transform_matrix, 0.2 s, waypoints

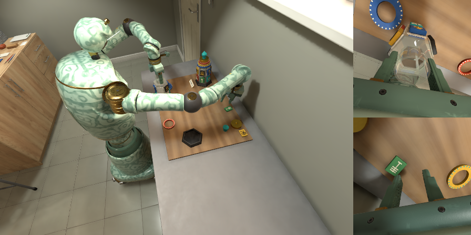R 611 -420 85, -8 20 -98, -68 71 20, 38. L 384 -74 168, 0 0 -100, -19 -98 0, 52. Base. Camera 45 -826 787, 30 55 -78, 80 -59 -11
right matrix: -0.730 -0.678 -0.081 0.611 -0.679 0.707 0.200 -0.420 -0.078 0.201 -0.976 0.085; gripper: 0.038
left matrix: 0.981 -0.193 -0.001 0.384 -0.193 -0.981 0.004 -0.074 -0.001 -0.004 -1.000 0.168; gripper: 0.052
base: 0.000 0.000 0.000

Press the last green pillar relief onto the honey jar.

right matrix: -0.991 0.134 -0.004 0.629 0.134 0.991 -0.006 -0.441 0.003 -0.007 -1.000 0.060
left matrix: 0.982 -0.187 0.000 0.384 -0.187 -0.982 0.010 -0.075 -0.002 -0.010 -1.000 0.163; gripper: 0.042
